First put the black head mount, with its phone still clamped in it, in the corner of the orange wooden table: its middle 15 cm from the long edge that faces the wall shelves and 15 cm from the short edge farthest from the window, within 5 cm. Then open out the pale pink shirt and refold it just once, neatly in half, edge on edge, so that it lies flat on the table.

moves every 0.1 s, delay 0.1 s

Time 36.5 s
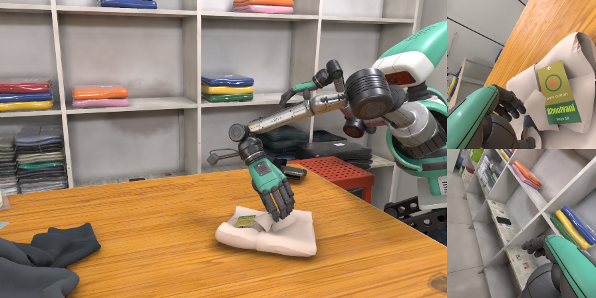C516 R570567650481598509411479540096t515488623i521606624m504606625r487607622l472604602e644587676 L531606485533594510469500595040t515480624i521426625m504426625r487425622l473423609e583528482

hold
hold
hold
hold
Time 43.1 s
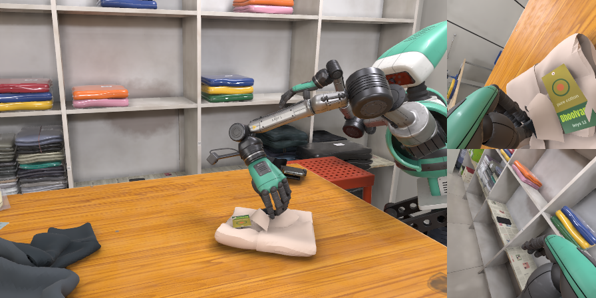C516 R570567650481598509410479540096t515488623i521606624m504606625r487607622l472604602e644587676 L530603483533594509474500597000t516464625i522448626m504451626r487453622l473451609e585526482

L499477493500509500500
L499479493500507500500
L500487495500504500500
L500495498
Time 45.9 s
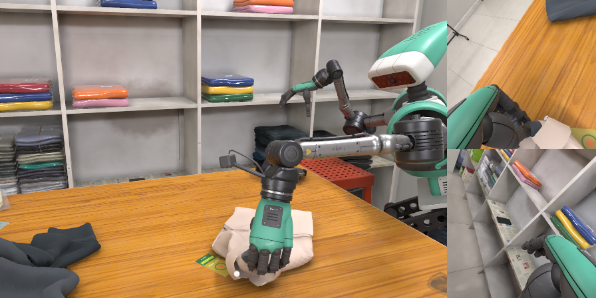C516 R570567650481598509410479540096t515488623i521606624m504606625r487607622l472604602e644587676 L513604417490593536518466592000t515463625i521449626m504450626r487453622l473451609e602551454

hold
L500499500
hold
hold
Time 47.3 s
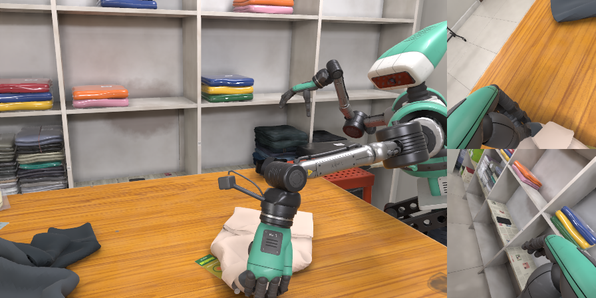C516 R570567650481598509411479540096t515488623i521606624m504606625r487607622l472604602e644587676 L511611408489593534518468593000t515463625i521449626m504450626r487453622l473451609e594553460

L499503496499500501500
hold
hold
hold
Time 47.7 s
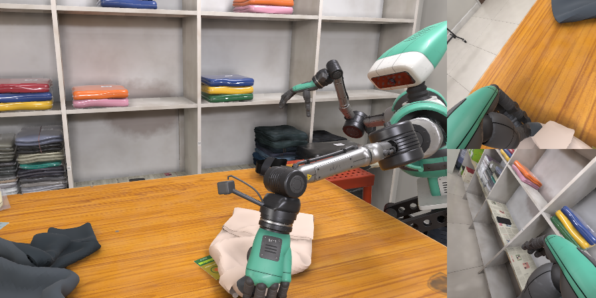C516 R570567650481598509411479540096t515488623i521606624m504606625r487607622l472604602e644587676 L511612407488594533518469593000t515463625i521449626m504450626r487453622l473451609e593553460

hold
L500500500
hold
Lt506458476i497525487m501513492r500499500l500499500
Lt503475488i499509496m500501496r499491501l497491501
Lt500501498i500490500m499484501r499484501l497482501
Lt500516500i500481500m499481499r500477500l500478500
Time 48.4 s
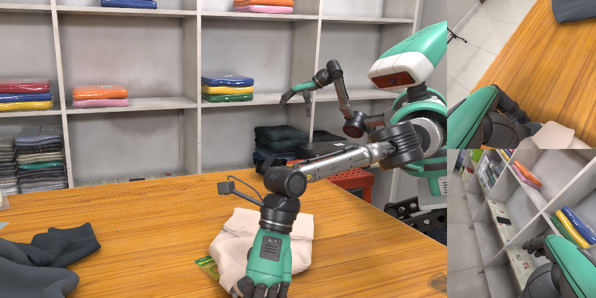C516 R570567650481598509411479540096t515488623i521606624m504606625r487607622l472604602e644587676 L511612407488594533518469593000t516462625i521448626m505449626r487451622l472449609e593553460

Lt500520501i499480500m500482499
Li499486499r501490499l501491499
Lt500506500i500496499m500496500l501496500
Lt500501500
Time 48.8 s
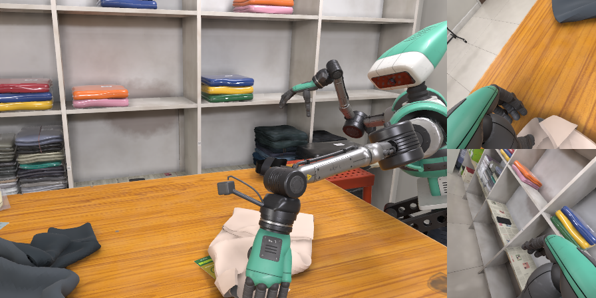C516 R570567650481598509410479540096t515488623i521606624m504606625r487607622l472604602e644587676 L511612407488594533518469593037t515479624i521427626m504427625r487428622l472427609e593553460

Lt500499500i500501500
hold
L501494500
L500479499
L501468502500500499500
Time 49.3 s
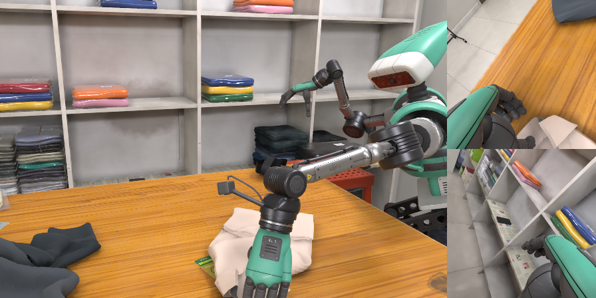C516 R570567650481598509410479540096t515488623i521606624m504606625r487607622l472604602e644587676 L511610407488594533518469593036t515479624i521428625m504427625r487427622l472425609e593552460

L501465510498500498500
L502468518496500497500
L503475525495501496500
L504482531494501494500e518496490
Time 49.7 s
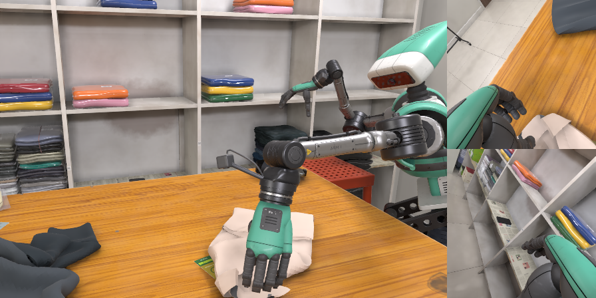C516 R570567650481598509410479540096t515488623i521606624m504606625r487607622l472604602e644587676 L511598410491595530517472594036t515479624i521428625m504427625r487427622l472425609e596548459

L503487535493502494500e513496492
L503485542492502493500e510492496
L505483550491502492500t500501500i500499500m500499500r500498500l500499500
L505481556490502491500t500504500i500496500m500496500r500496500l500496500
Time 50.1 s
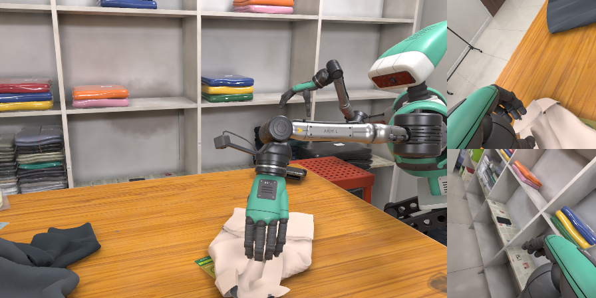C516 R570567650481598509410479540096t515488623i521606624m504606625r487607622l472604602e644586676 L513591426500598519518482597036t515479624i521428625m504427625r487427622l472425609e603543456

L505484558490502491500r500496500
L505489559492502492500
L506493560495501493500
L506496560497501493500
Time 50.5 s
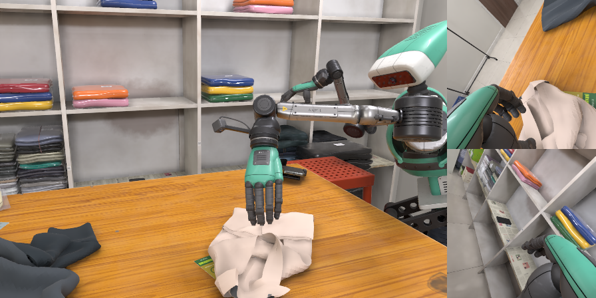C516 R570567650481598509410479540096t515488623i521606624m504606625r487607622l472604602e644586676 L517586448511599504519494598044t515482624i521424625m504423625r487423622l473421609e601535460

L506498560497501493500
L506500561497500493500
L506501561497500494500
L505501555497501494500e482480530
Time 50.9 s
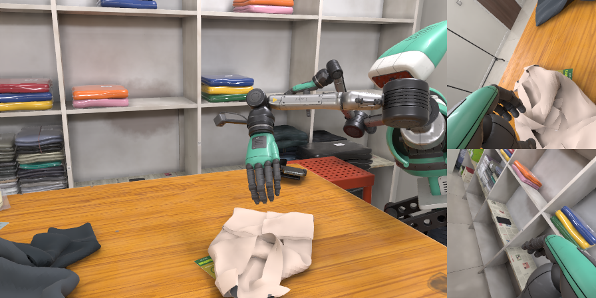C516 R570567650481598509411479540096t515488623i521606624m504606625r487607622l472604602e644586676 L521585472520598498518498598044t515483624i521424625m504423625r487423622l473421609e595528469

L504500545498501495500e486478531
L502500528e492483524
L501500513
hold
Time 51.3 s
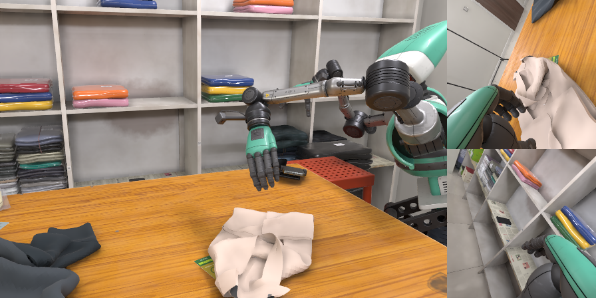C516 R570567650481598509411479540096t515488623i521606624m504606625r487607622l472604602e644587676 L523585487525597494519501598044t515483624i521424625m504423625r487423622l473421609e591521478

hold
L500508492505500496500t500498500i500501500m500501500r500501500
L499516484508501491500t500494500i500505500m500505500r500505500l500504500
L498523478511502488500
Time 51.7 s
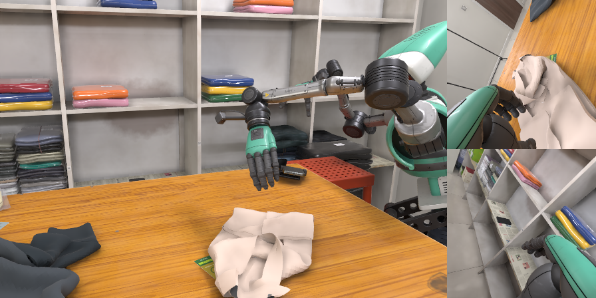C516 R571567650481598509411479540096t515488623i521606624m504606625r487607622l472604602e644587676 L523587485529596498519496598043t515482624i521424625m504424625r487424622l473421609e590524477

L498525477512502488500t500499500i500501500m500501500r500504500l500504500
L499526476513501488500t500491498i500504499m500502499r500502500l500503500
L499526478512501488500t500499500i500502500m500502500l500501500
L499528483509501491500t500493499i500504500m500503500l500501500
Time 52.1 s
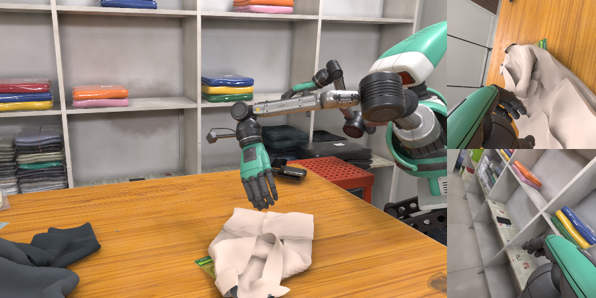C516 R570567650481598509411479540096t515488623i521606624m504606625r487607622l472604602e644587676 L522597477545588513518476595031t515474624i521429625m504428625r487429622l473426609e586532475

L499528489505501495500t501487497i500508499m500505499
L500525494t500503500i500499500m500501500
L500521497t499507501m500499500
L501516499t499510502
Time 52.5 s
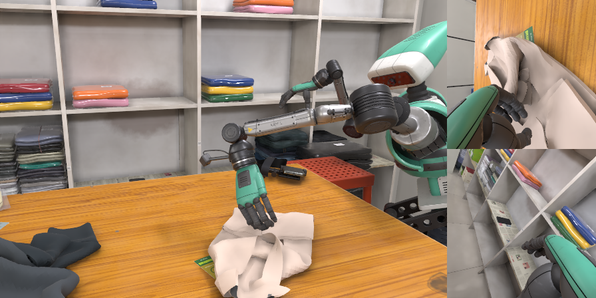C516 R570567650481598509410479540096t515488623i521606624m504606625r487607622l472604602e644587676 L522607473552584518517469593023t516470623i521433625m504431625r487429621l473427609e584537475

L500512500
L500506500
hold
hold
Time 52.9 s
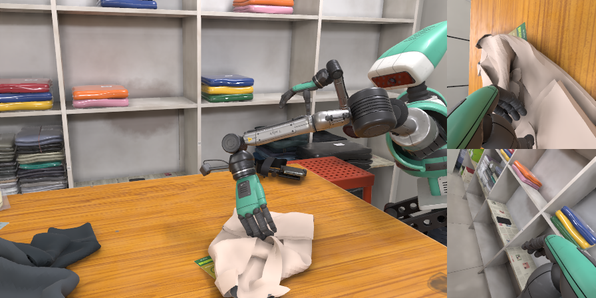C516 R570567650481598509410479540096t515488623i521606624m504606625r487607622l472604602e644587676 L522612473551584518517469594032t515476624i521430625m504430625r487429621l473427609e583538475

hold
L506500498
L512500497
L516500496
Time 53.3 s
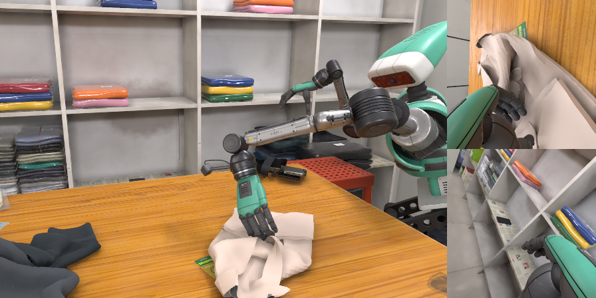C516 R570567650481598509410479540096t515488623i521606624m504606625r487607622l472604602e644587676 L524612472551584518518469594032t515477624i521430625m504430625r487429621l473427609e585537473

L516500497
L513500499
L509499503
L506499507
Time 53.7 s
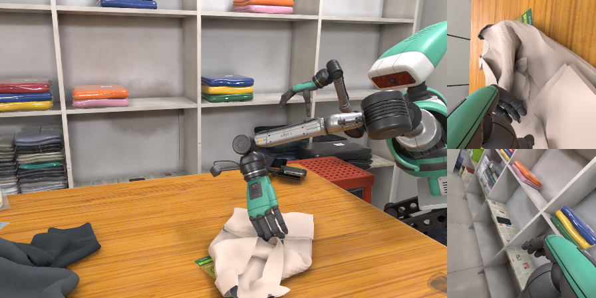C516 R570567650481598509410479540096t515488623i521606624m504606625r487607622l472604602e644587676 L530612472551584518518469593032t515477624i521430625m504430625r487429621l473427609e589538468

L504499510
L502499511
L502499510
L501500506
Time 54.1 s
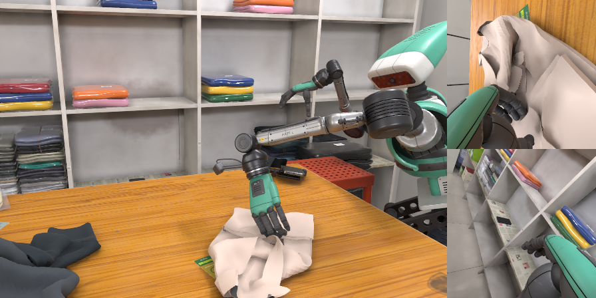C516 R570567650481598509411479540096t515488623i521606624m504606625r487607622l472604602e644587676 L531612476551584518518469594032t515477624i521430625m504430625r487429621l473427609e589537468

hold
hold
hold
L501500503494500501500
L501501505487500502500
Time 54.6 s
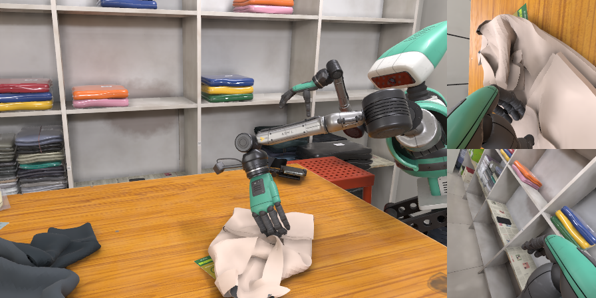C516 R570567650481598509410479540096t515488623i521606624m504606625r487607622l472604602e644587676 L531612476551584518518470594032t515477624i521430625m504430625r487429621l473427609e589536469

L501502506484500503500
L501502506485500503500
L500501504491500502500
hold
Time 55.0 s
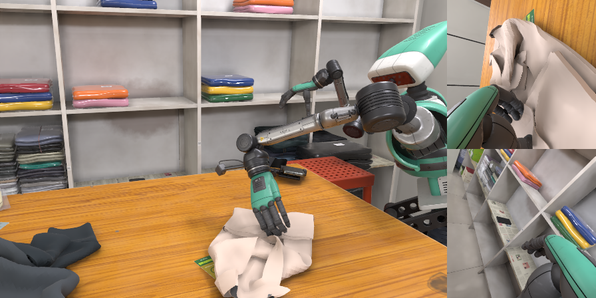C516 R570567650481598509411479540096t515488623i521606624m504606625r487607622l472604602e644587676 L531613478547588500518490598032t515477624i521430625m504430625r487429621l473427609e586533474

hold
Lt500497500i500502500m500502500r500503500l500502500
L501500500t500495500i500504500m500504500r500505500l500504500
Lt500495500i500504500m500504500r500505500l500504500
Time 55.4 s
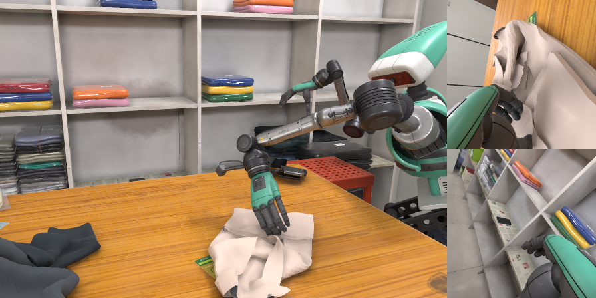C516 R570567650481598509410479540096t515488623i521606624m504606625r487607622l472604602e644587676 L531613478547588499518491598030t515475624i521430625m504431625r487431622l473428609e586533474

Lt500496500i500504500m500504500r500505500l500505500
Lt500496500i500504500m500504500r500505500l500505500
Lt500496500i500504500m500504500r500505500l500505500
Li500505500m500504500r500505500l500506500
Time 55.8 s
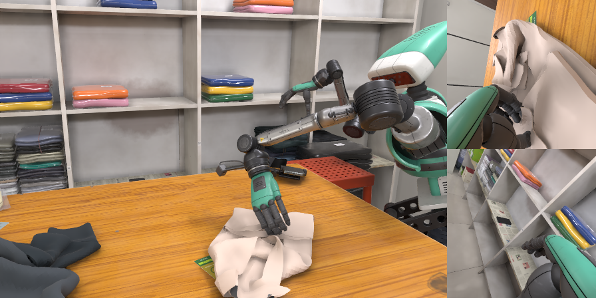C516 R570567650481598509411479540096t515488623i521606624m504606625r487607622l472604602e644587676 L531613478547588499519491598020t515470624i521435625m504435625r487436622l473433610e586533474

Lt500496500i500505500m500504500r500505500l500506500
Lt500496500i500505500m500504500r500505500l500506500
Lt500496500i500505500m500505500r500505500l500506500
Lt500496500i500505500m500505500r500505500l500506500
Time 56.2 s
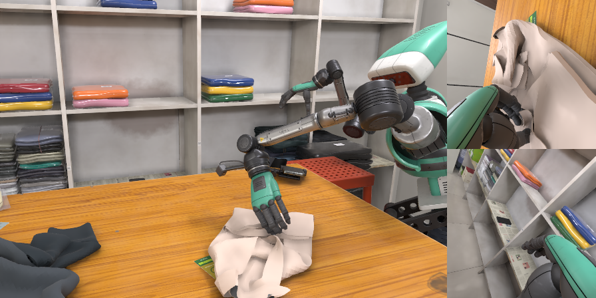C516 R570567650481598509411479540096t515488623i521606624m504606625r487607622l472604602e644587676 L531613478547588499518491598009t515465624i521441625m504441625r487443622l473441610e586533474

Lt500496500i500505500m500505500r500505500l500506500
Lt500496500i500506500m500505500r500505500l500506500
Lt500495500i500506500m500505500r500505500l500505499
Lt500494500i500507499m500505500r500504500
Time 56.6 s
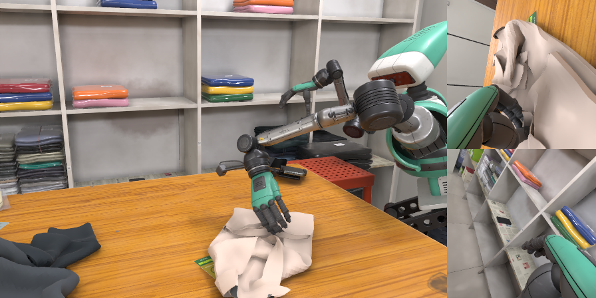C516 R570567650481598509411479540096t515488623i521606624m504606625r487607622l472604602e644587676 L531613478547588499518491598002t515462625i521446626m504446625r487449622l472448610e586533474

Lt500493500i500507498m500506500
Lt501489496i499508497m500503498
Lt503471488i498517493m501508496
Lt506457476i497526487m502512493
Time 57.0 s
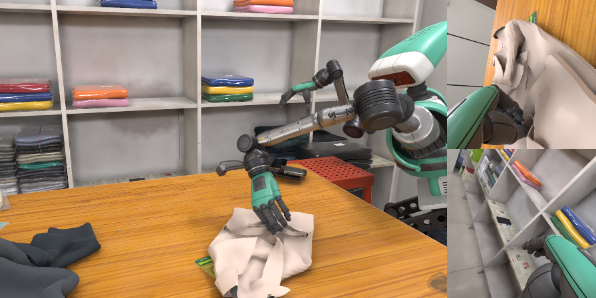C516 R570567650481598509411479540096t515488623i521606624m504606625r487607622l472604602e644587676 L531613478547588499518491598000t515461626i521448626m503449626r487453622l473451609e586533474

Lt507453471i497528485m502513492
Lt508455472
Lt508458473m502510494
L500498500499500500500
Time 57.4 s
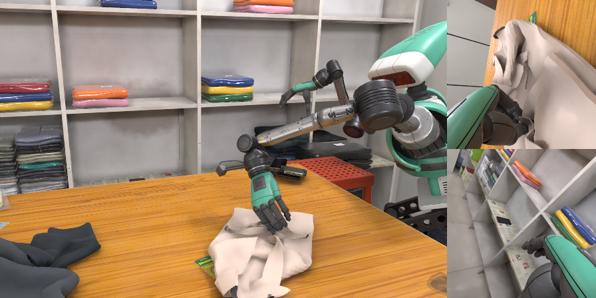C516 R570567650481598509411479540096t515488623i521606624m504606625r487607622l472604602e644587676 L531613478547588499518491598000t513456624i522448626m502453624r487453622l473451609e586533474

L501490504497500501500t508459474
L502482509495500502500
L502476512494500503500
L503476512493500503500
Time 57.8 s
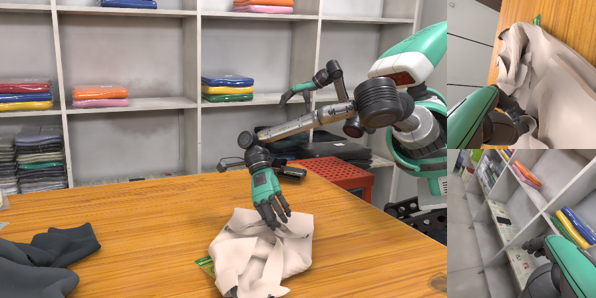C516 R570567650481598509410479540096t515488623i521606624m504606625r487607622l472604602e644587676 L532609479546589496518495598000t515455624i523448626m508451625r487453622l473451609e586531475

L502477511494500502500
L502479510495500502500
L501487506497500501500
L501495502
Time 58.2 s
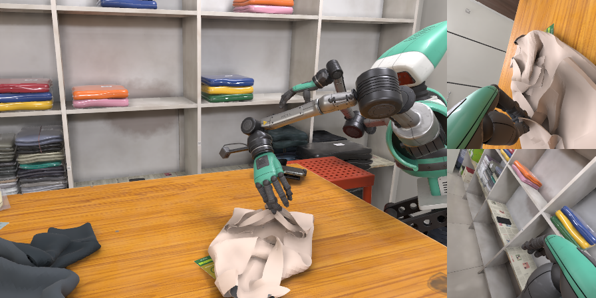C516 R570567650481598509410479540096t515488623i521606624m504606625r487607622l472604602e644587676 L532599484542590488519505598000t515456624i523448626m508451625r487453622l473451609e587526478

hold
L500500500
hold
hold
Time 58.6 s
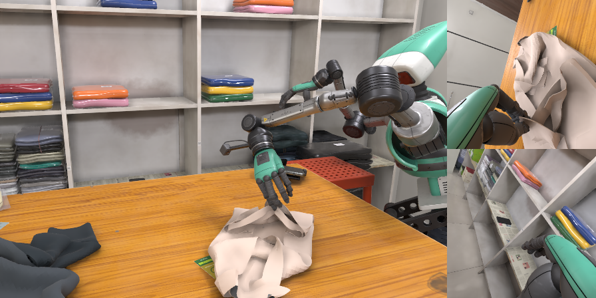C516 R570567650481598509410479540096t515488623i521606624m504606625r487607622l472604602e644587676 L532599484543590487519505598000t515456624i523448626m508451625r487453622l473451609e587526478

hold
L503491512498502502500e502490506
L505483525496504504500
L507478535495505506500
L508482537495505505500
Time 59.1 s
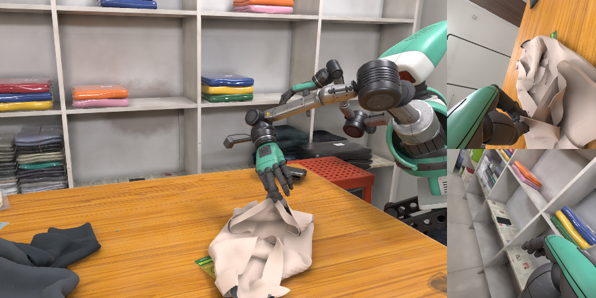C516 R570567650481598509411479540096t515488623i521606624m504606625r487607622l472604602e644586676 L534594492538591482522510597000t515456624i523448626m508451625r487453622l473451609e588521482

L507490539495505505500
L507498540495505505500
L508505541495505505500
L508510540496506505500e488500523
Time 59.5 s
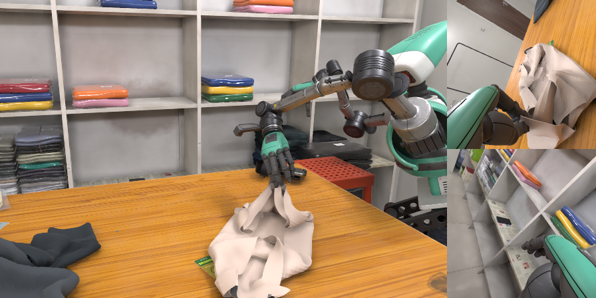C516 R570567650481598509410479540096t515488623i521606624m504606625r487607622l472604602e644586676 L537592508529592472528519594000t515456624i523448626m508451625r487453622l473451609e586517491

L507514537496505505500e485507519
L506517534496505505500e483513516
L506519531497505505500e483515516
L506521528497505504500e485513519
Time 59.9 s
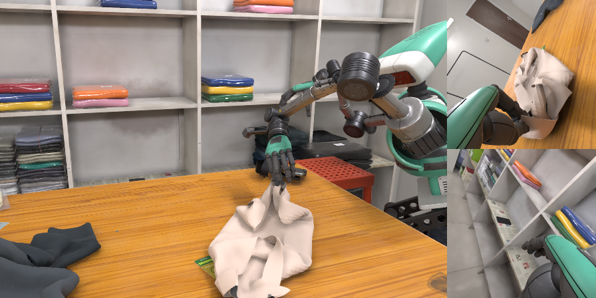C516 R570567650481598509411479540096t515488623i521606624m504606625r487607622l472604602e644587676 L540599521520592465533527590000t515456624i523448626m508451625r487453622l473451609e579521499

L505522526497504504500e485514521
L505523525497504504500e484519517
L505522523498504504500e484523513
L504519520498504504500e486524508
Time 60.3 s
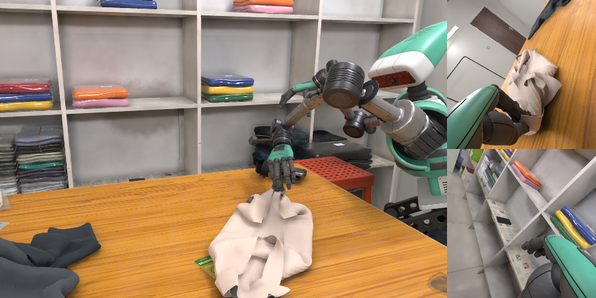C516 R570567650481598509411479540096t515488623i521606624m504606625r487607622l472604602e644587676 L542608531513591460537533587000t515456624i523448626m508451625r487453622l473451609e573528507

L503511512e491517505
hold
L500500500501500500500
hold
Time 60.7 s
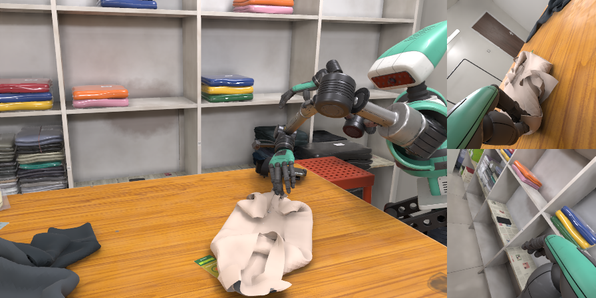C516 R570567650481598509411479540096t515488623i521606624m504606625r487607622l472604602e644587676 L542611534510591459538534586000t515456624i523448626m508451625r487453622l473451609e571532508

hold
hold
L503500508502507501500
L507500515504513502500
L509500519505517503500
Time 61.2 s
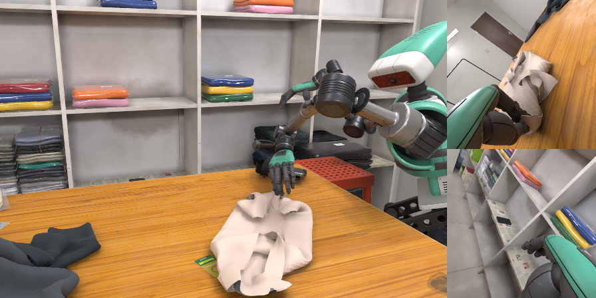C516 R570567650481598509410479540096t515488623i521606624m504606625r487607622l472604602e644587676 L543611536508592461543533584000t515456624i523448626m508451625r487453622l473451609e571531508

L509501520505517502500
L508502520505517502500
L508502519505517502500e501499498
L508502518505517503500e499505494
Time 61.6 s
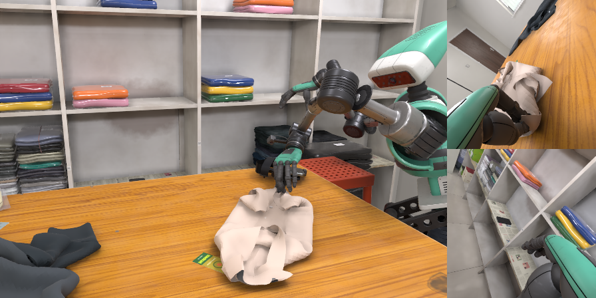C516 R570567650481598509410479540096t515488623i521606624m504606625r487607622l472604602e644587676 L546612544496594466560529574000t515456624i523448626m508451625r487453622l473451609e572529508

L508502518505517502500e497510491
L507503517505516502500
L506502516505514502500
L504502510503509501500
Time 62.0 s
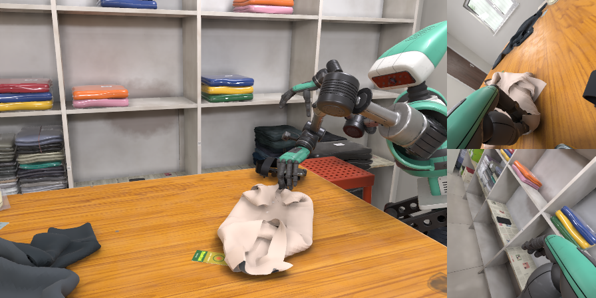C516 R570567650481598509410479540096t515488623i521606624m504606625r487607622l472604602e644586676 L549612552486596475575527561000t514456624i523448626m508450625r487453622l473451609e572531506

L502502504
hold
hold
hold
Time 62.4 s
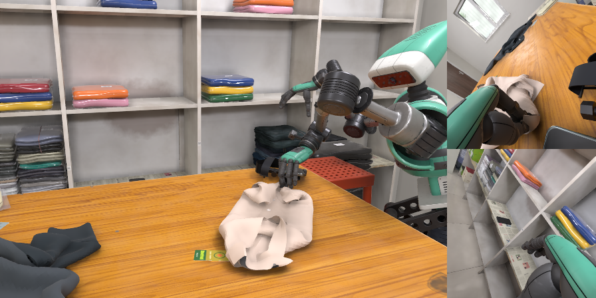C516 R570567650481598509411479540096t515488623i521606624m504606625r487607622l472604602e644587676 L550612554484596477578526557000t514456624i523448626m508450625r487453622l473451609e572531506

hold
hold
hold
L500500500
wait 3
L500500500
hold
L500500500
hold
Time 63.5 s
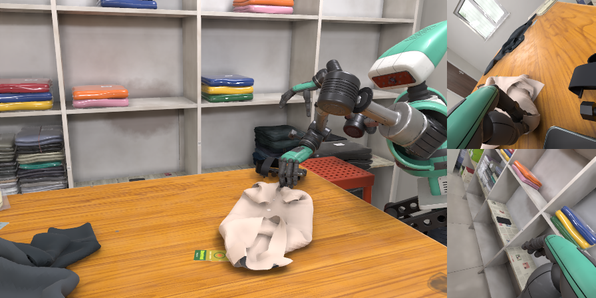C516 R570567650481598509411479540096t515488623i521606624m504606625r487607622l472604602e644587676 L550612554485596477578526557000t514456624i523448626m508450625r487453622l473451609e572531506

Lt507460475i495527486
Lt505473485i497517492m497506496r500494501l498494501
Lt502500497i499495499m497492499r499485501l498487502
Lt501520500i499483499m498483500r500478500l499481501
Lt502524501i499481500m499478502r501484500l501482499
Lt501524502i499484499m499482501r501491499
